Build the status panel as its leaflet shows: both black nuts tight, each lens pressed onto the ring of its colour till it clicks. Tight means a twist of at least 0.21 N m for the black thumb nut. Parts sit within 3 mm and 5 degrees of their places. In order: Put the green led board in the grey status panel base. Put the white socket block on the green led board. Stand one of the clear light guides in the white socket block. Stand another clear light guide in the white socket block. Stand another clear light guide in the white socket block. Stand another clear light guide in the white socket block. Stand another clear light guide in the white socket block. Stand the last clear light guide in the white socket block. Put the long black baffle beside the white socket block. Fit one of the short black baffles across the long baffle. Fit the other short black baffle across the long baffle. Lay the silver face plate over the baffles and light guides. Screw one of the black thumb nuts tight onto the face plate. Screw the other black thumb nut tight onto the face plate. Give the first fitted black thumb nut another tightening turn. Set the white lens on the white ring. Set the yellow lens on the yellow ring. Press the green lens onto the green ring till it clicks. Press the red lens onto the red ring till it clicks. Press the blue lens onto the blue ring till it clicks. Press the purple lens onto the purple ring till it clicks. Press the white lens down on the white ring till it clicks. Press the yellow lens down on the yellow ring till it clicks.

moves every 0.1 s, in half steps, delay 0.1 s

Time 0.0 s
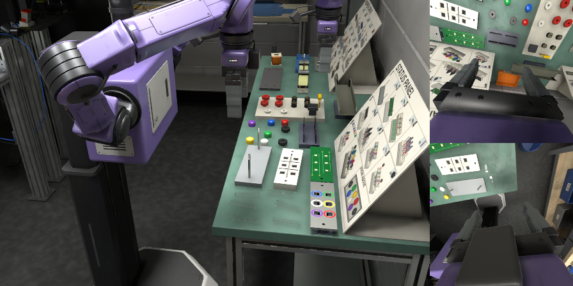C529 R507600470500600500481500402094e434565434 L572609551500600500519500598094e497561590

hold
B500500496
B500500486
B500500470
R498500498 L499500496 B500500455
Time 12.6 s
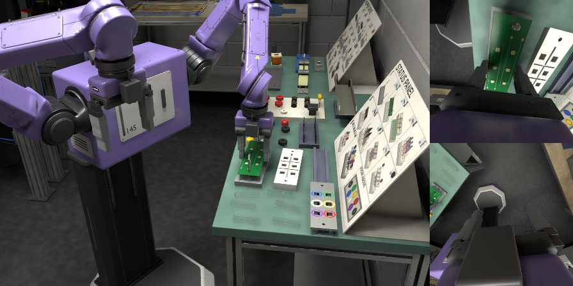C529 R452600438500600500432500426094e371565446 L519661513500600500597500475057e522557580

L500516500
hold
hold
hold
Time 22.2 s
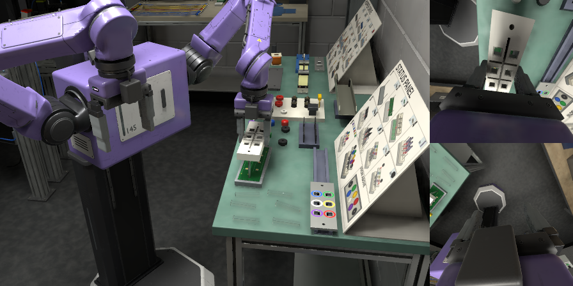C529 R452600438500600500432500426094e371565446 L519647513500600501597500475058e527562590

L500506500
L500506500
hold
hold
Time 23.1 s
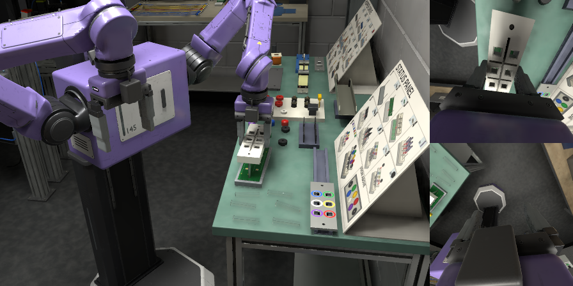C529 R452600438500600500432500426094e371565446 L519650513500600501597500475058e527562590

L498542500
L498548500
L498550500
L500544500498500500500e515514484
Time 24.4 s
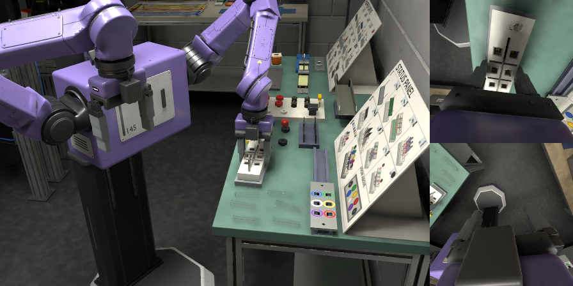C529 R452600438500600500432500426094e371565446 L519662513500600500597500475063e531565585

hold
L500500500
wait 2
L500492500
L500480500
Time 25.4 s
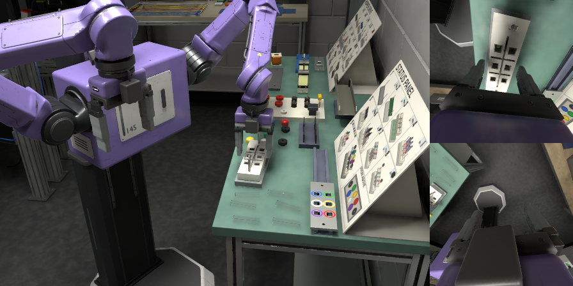C529 R452600438500600500432500426094e371565446 L519653513500600500597499475070e528563588

L502406486507512497500
L505420470513526496503
L508446449522544491500
L510470429528558488487
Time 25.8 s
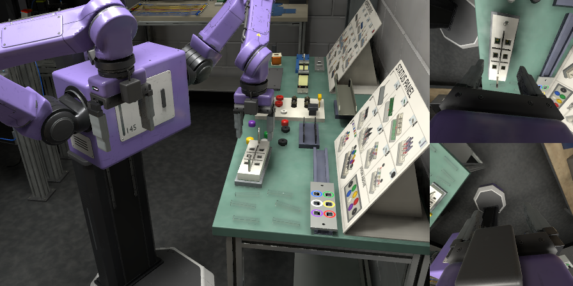C529 R452600438500600500432500426094e371565446 L520640509503600504594499465073e525560587

L512486415531568483500
L513494407530574481478
L516496403528576476500e478518373
L518498404525578474488
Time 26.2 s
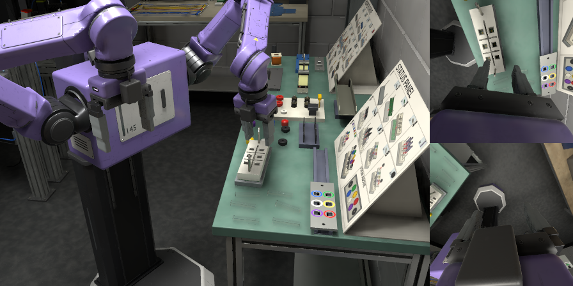C529 R452600438500600500432500426094e371565446 L522638496516597517574500433049e522560566

L518502400523578469500
L519506398520578467491
L519516394516578464500
L519524394512580463496e486542423
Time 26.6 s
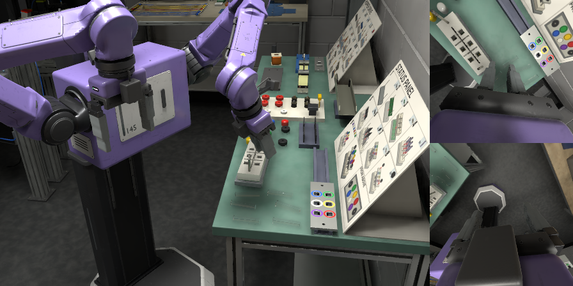C529 R452600438500600500432500426094e371565446 L525639481539590518541500409028e518564550

L520538392506580462500e495550432
L520550390502580462500e502556439
L518560391498576461500e505558446
L515564395496572463500
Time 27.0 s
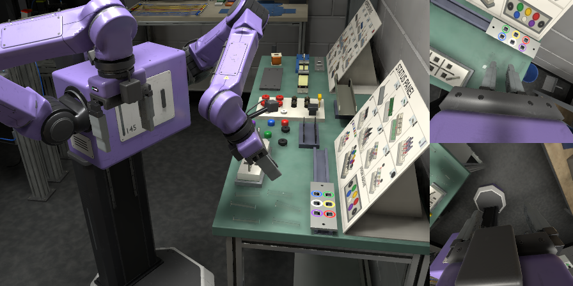C529 R452600438500600500432500426094e371565446 L529646464559580501501500400024e517573540

L510556413495560471500
L507546434494548477500
L504528460
hold
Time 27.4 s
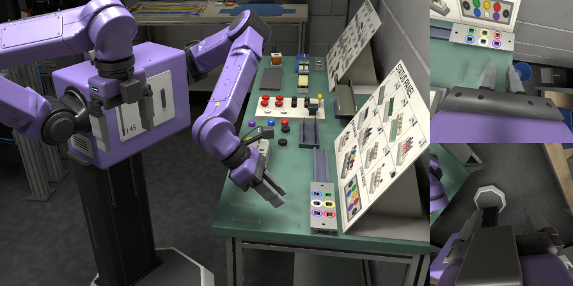C529 R452600438500600500432500426094e371564446 L530653452568571482474501403024e518579535

hold
L501502496498504500500
hold
hold
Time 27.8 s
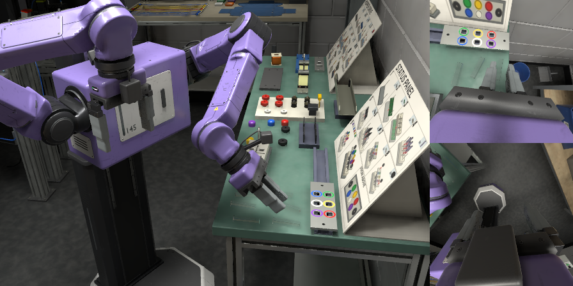C529 R452600438500600500432500426094e371564446 L530654451568570479471500404024e518580535

hold
L500514502
L498528502
L498546502e502524486
L498556500e503530482
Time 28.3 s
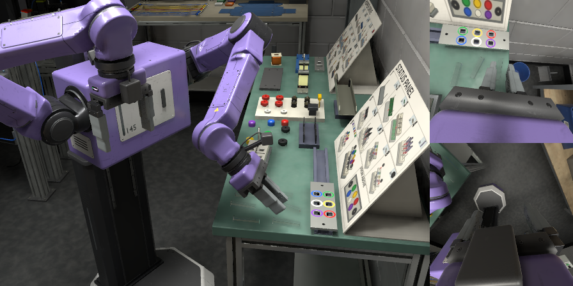C529 R452600438500600500432500426094e371564446 L530656451568570479471500404024e518581534

L500550500
L500538500
L500522500
hold
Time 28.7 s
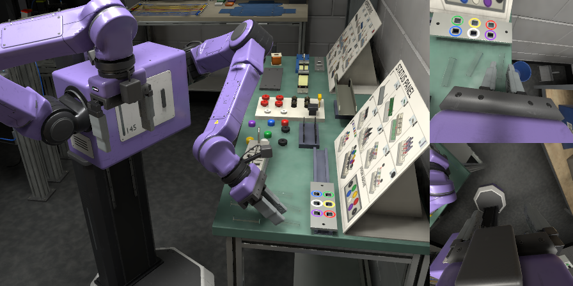C529 R452600438500600500432500426094e371564446 L530664451568571479471500404024e519584532

hold
hold
hold
L500500502500500500476
hold
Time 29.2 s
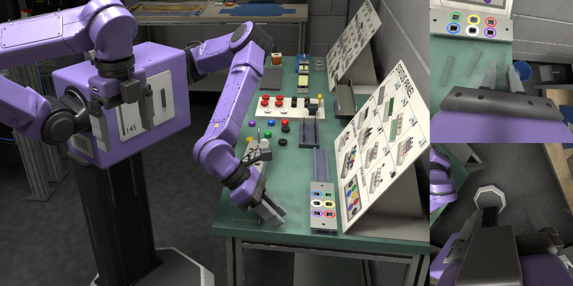C529 R452600438500600500432500426094e371564446 L530665451568570479471500404024e519585531

hold
hold
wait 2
L500492500
L500484502
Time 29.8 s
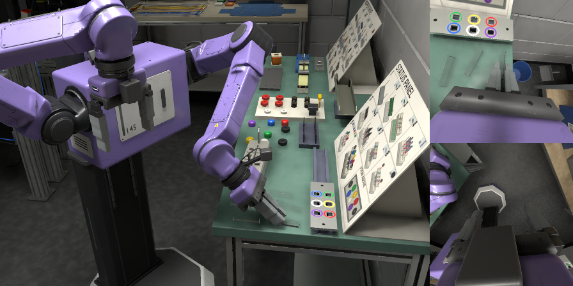C529 R452600438500600500432500426094e371564446 L530664452568570479471500404010e519584532

L499466508503500505500
L499450520504500513500
L496430540508498526500e535462558
L494414562512498538500e549458583
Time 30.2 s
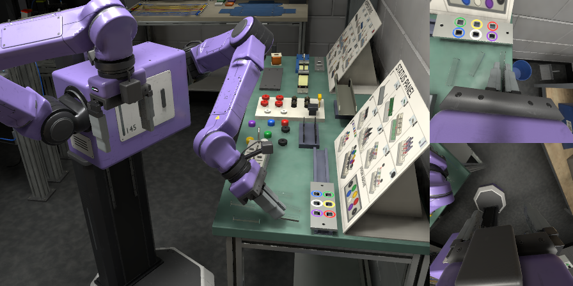C529 R452600438500600500432500426094e371564446 L530658454564574480471500404010e520580536

L491406582516498549500e559460601
L488402597519498558500e561466611
L486406609522498564500e560476617
L483414617523498571500e556488617
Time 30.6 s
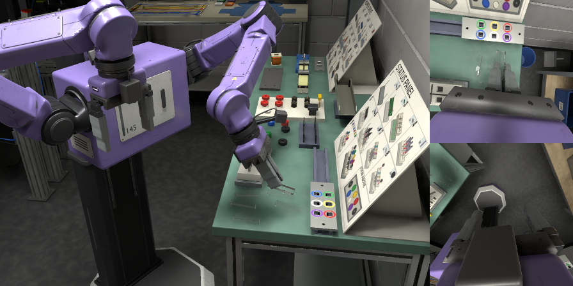C529 R452600438500600500432500426094e371565446 L528644467542590487472500404010e529575552

L482430625524498577500e554504616
L479446630525498581500e551516612
L480464637525498583500e549530609
L479478638527498585500
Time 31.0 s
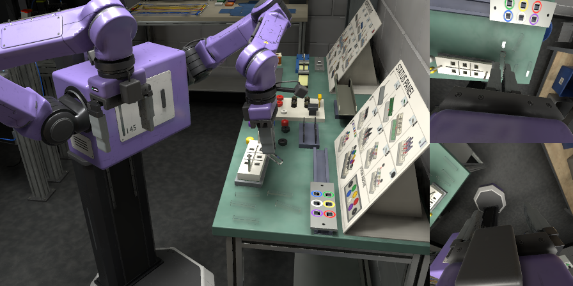C529 R452600438500600500432500426094e371565446 L525634486503600499473499404010e537576570

L479486640526498587500
L479490638526498587500
L480490635525498585500
L481490627523498581500
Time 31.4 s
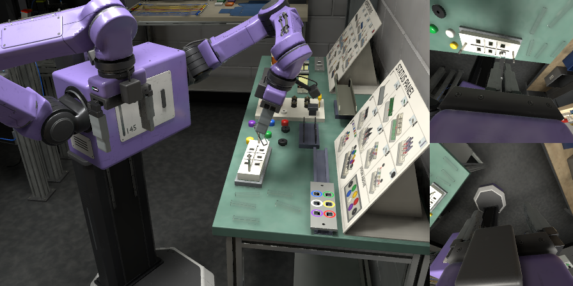C529 R452600438500600500432500426094e371565446 L522632508459591510475499403010e543583586

L485490605520500566500
L489492579514500551500
L494494548509500532500
hold
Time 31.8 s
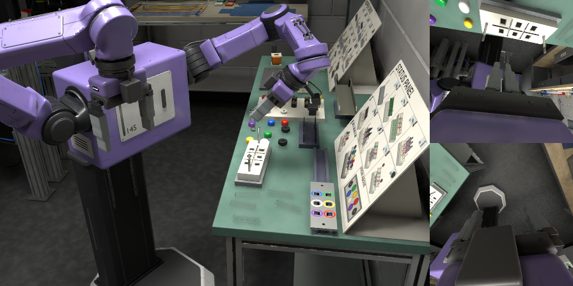C529 R452600438500600500432500426094e371565446 L520631522434573516475499403010e544588596

hold
hold
hold
L500520502
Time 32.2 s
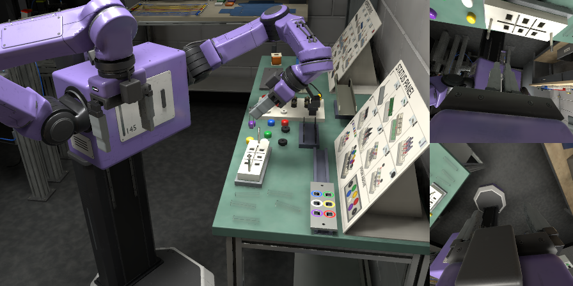C529 R452600438500600500432500426094e371565446 L520631523432571517476500403010e544589596

L500542502
L500568502502502500500
L500582500e513536494
L500576500
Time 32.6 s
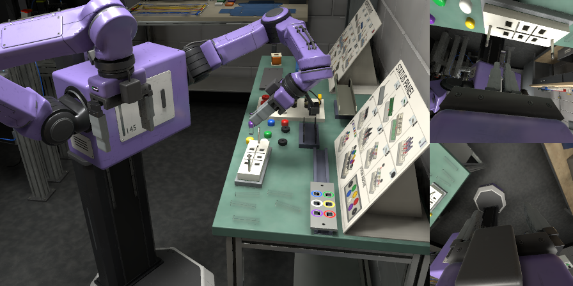C529 R452600438500600500432500426094e371565446 L520639523432571518475500403010e545592596

L500560500
L500536500
hold
hold
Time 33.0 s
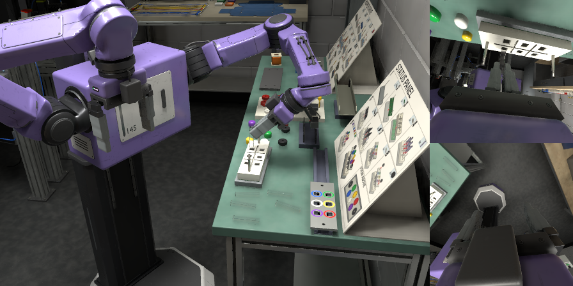C529 R452600438500600500432500426094e371565446 L520646523432571518475500403010e547595595

L500502500
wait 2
L500502500
L500504500
L502506500
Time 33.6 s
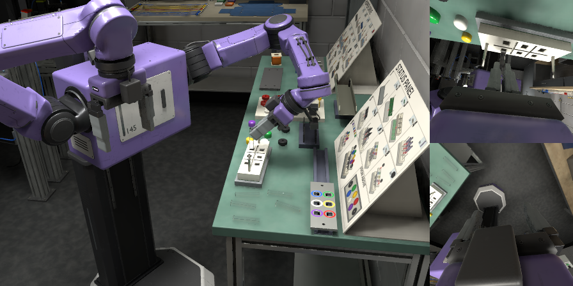C529 R452600438500600500432500426094e371565446 L520647523432571518475500403010e547596595

L502510500
L502512500
L500514500
L500514500
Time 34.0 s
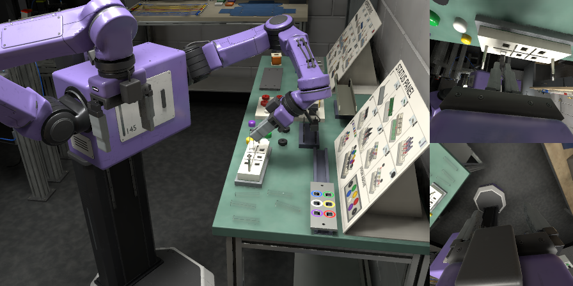C529 R452600438500600500432500426094e371565446 L520649523432571518475500403010e547596595

L500514500
L500514500
L500516500
L500514500
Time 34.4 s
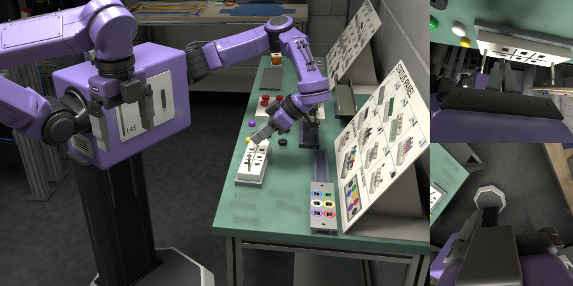C529 R452600438500600500432500426094e371565446 L520651523432571518475500403010e547597595

L500512500
L500508500
hold
hold
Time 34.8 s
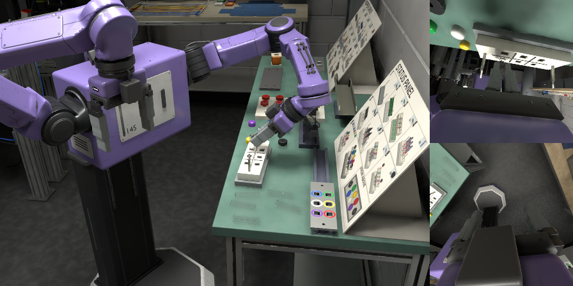C529 R452600438500600500432500426094e371565446 L520652523432571518475500403010e547597594

L500502500500498500514
L500502500500498500509
hold
hold
hold
